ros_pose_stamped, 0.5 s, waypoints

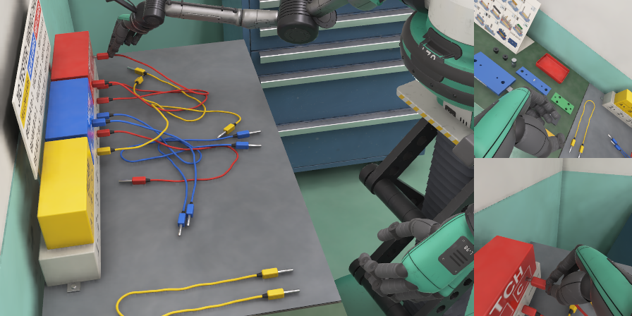R 512 -720 118, 54 -14 -83, -25 -97 0, 0, tips 13 41 124, 17 51 125, 7 44 69, -10 41 61, -22 40 55. L 419 305 319, 14 -81 -56, -82 -42 40, 25, tips 15 -26 124, 21 -67 126, 4 -67 125, -12 -68 122, -27 -69 109. Base. Camera 804 770 939, -30 -72 -62, -91 41 -3
right_pose: {position: {x: 0.5119, y: -0.7199, z: 0.1184}, orientation: {x: 0.950, y: -0.119, z: 0.288, w: 0.037}}
right_gripper: {position: 0.0000}
right_thumb: {thumb_x: 0.0126, thumb_y: 0.0410, thumb_z: 0.1245}
right_index: {index_x: 0.0167, index_y: 0.0508, index_z: 0.1254}
right_middle: {middle_x: 0.0065, middle_y: 0.0441, middle_z: 0.0685}
right_ring: {ring_x: -0.0098, ring_y: 0.0409, ring_z: 0.0611}
right_little: {little_x: -0.0217, little_y: 0.0403, little_z: 0.0554}
left_pose: {position: {x: 0.4190, y: 0.3047, z: 0.3189}, orientation: {x: 0.798, y: -0.382, z: 0.272, w: 0.379}}
left_gripper: {position: 0.0253}
left_thumb: {thumb_x: 0.0153, thumb_y: -0.0264, thumb_z: 0.1243}
left_index: {index_x: 0.0210, index_y: -0.0665, index_z: 0.1256}
left_middle: {middle_x: 0.0041, middle_y: -0.0669, middle_z: 0.1254}
left_ring: {ring_x: -0.0124, ring_y: -0.0676, ring_z: 0.1216}
left_little: {little_x: -0.0274, little_y: -0.0694, little_z: 0.1094}
base: {forward: 0.0000, left: 0.0000, turn_left: 0.000}

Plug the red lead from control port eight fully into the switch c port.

right_pose: {position: {x: 0.5286, y: -0.7214, z: 0.1165}, orientation: {x: 0.949, y: -0.116, z: 0.291, w: 0.035}}
right_gripper: {position: 0.0001}
right_thumb: {thumb_x: 0.0156, thumb_y: 0.0511, thumb_z: 0.1214}
right_index: {index_x: 0.0177, index_y: 0.0416, index_z: 0.1223}
right_middle: {middle_x: 0.0068, middle_y: 0.0440, middle_z: 0.0689}
right_ring: {ring_x: -0.0099, ring_y: 0.0404, ring_z: 0.0615}
right_little: {little_x: -0.0207, little_y: 0.0403, little_z: 0.0544}
left_pose: {position: {x: 0.4218, y: 0.3039, z: 0.3180}, orientation: {x: 0.798, y: -0.381, z: 0.271, w: 0.379}}
left_gripper: {position: 0.0256}
left_middle: {middle_x: 0.0041, middle_y: -0.0673, middle_z: 0.1254}
left_ring: {ring_x: -0.0124, ring_y: -0.0675, ring_z: 0.1217}
left_little: {little_x: -0.0273, little_y: -0.0698, little_z: 0.1094}
base: {forward: 0.0004, left: -0.0001, turn_left: 0.001}
